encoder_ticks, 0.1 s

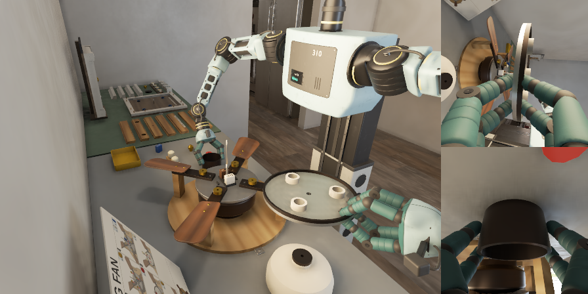R joints 71 78 -123 98 -46 36 -18, 324 -300 23, 1 59 -81, -100 2 0, 76, tips 19 -46 131, 19 46 131, -19 45 131, -19 -47 131. L joints 53 101 -85 84 1 82 -119, 371 429 297, 36 -91 -23, 8 -21 97, 0, tips 18 10 129, 19 -5 129, -19 -7 128, -19 9 130. Torso joints 802. Base. Camera 746 686 631, -38 -80 -46, -90 43 -1
2859,2936,649,3167,1519,2462,1839,76,19,-46,131,19,46,131,-19,45,131,-19,-47,131,2647,3200,1084,3000,2058,2985,689,0,18,10,129,19,-5,129,-19,-7,128,-19,9,130,802,0,0,2048

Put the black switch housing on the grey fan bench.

2857,2935,649,3166,1521,2461,1836,83,19,-52,131,19,51,131,-19,51,131,-19,-52,131,2647,3199,1083,3000,2061,2987,688,0,19,-16,114,19,31,100,-19,27,103,-19,-30,98,802,0,0,2048
